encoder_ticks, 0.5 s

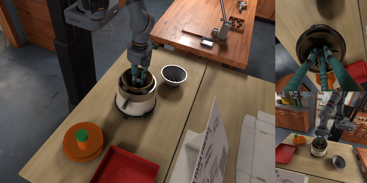R joints 44 -14 32 108 -11 46 31, 491 -285 157, 1 0 -100, 95 30 1, 28. Torso joints 807. Camera 738 -919 835, -24 63 -74, 90 42 7
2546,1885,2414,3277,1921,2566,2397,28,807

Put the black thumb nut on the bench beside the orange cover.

2613,1784,2421,3255,1905,2585,1736,0,807
